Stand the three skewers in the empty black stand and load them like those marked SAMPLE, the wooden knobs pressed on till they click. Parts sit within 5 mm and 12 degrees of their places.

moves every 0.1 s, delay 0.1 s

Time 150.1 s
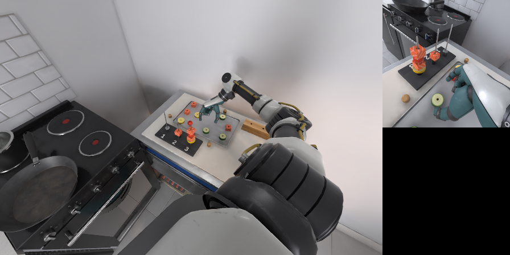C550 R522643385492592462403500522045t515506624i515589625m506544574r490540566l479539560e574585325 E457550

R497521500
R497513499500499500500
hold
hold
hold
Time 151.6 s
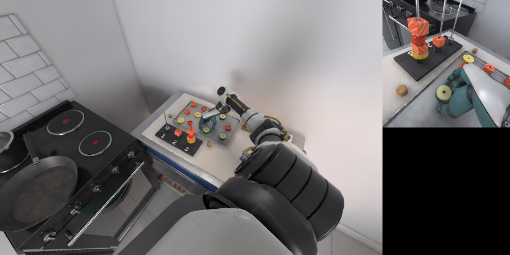C550 R521661383492592462402500521027t515517624i515575626m506544574r490540566l479539560e564597323 E457550

Rt500504500i500495500
Rt500504500i500495500
Rt500501500i500497499
Rt500505499i500494498m500500498r500500498l500500498
Rm500500497r500500497
R499492499t500506499m500500497r500500497l501500497
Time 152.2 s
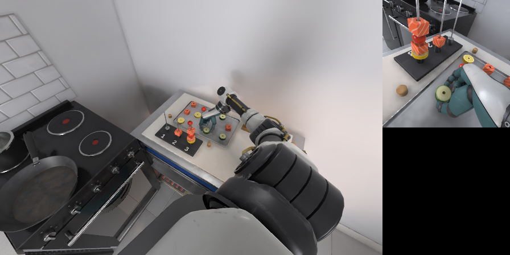C550 R521661383492592462402500521023t515519624i515571625m506544574r490540566l479539559e564597324 E457550

R498482499i501495500m500500497r500500497
R490469500500501500500m500500497r500500497l500500498
R477460502500503500500m500500497l500501498
R463455504500504500500
R454456506500504500500m500500498r500501498l500501498
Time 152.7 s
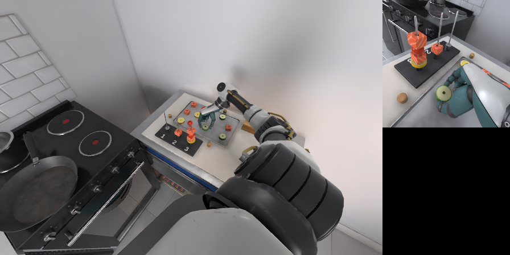C550 R517652384491592462403500523022t515520624i515570626m506544569r490540561l479539555e568594324 E457550

R449458507500505500500
R446460508500505500500
R446460508500505500500
R446461507500505500500
R446462506500505500500
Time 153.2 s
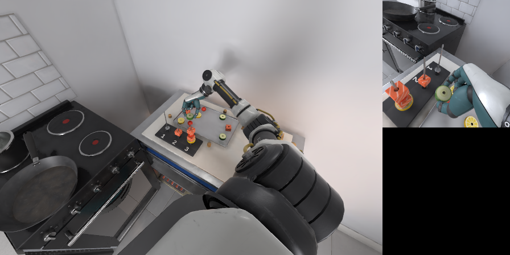C550 R495633388489592462405500530022t515520624i515570626m506544567r490541559l479540553e557596328 E457550

R445463504500506500500
R450468502500505500500
R458476499501504500500
R473485498
R487492497
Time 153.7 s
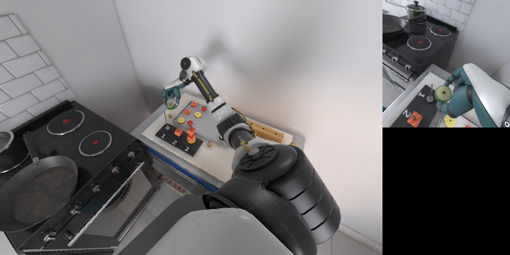C550 R471618390486592463407501537022t515520624i515570626m506544567r490541559l479540553e535599333 E457550

hold
hold
hold
R496499489
R493500481
